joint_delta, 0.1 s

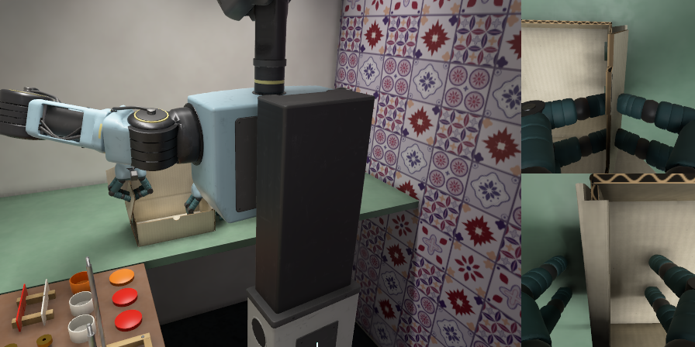R joints 86 9 -116 86 87 -63 -6, 423 5 16, 0 0 -100, 9 100 0, 78, tips 19 -47 131, 19 47 131, -19 47 131, -19 -47 131. L joints 102 52 -118 109 90 -72 -39, 444 223 112, 1 3 -100, 8 100 3, 0, tips 19 13 106, 19 -2 106, -19 -2 106, -19 12 106. Torso joints 717. Base. Camera -605 391 607, 81 -46 -37, -49 -87 1

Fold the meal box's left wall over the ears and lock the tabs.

R489473491467503484498504t500500500i500504501m500501501r500500500 L494468506493503493523500t500497498i500508492m500509492r500490493 T499 B500500500
